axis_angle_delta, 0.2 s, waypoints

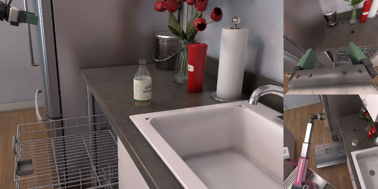R -315 990 655, 58 77 -26, 78 -62 -6, 94. Camera 750 -87 788, -41 85 -33, 90 43 0

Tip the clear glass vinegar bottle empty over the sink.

position: 9.4 -2.7 -3.0; rotation: 0.75 -0.12 -0.66 1.5
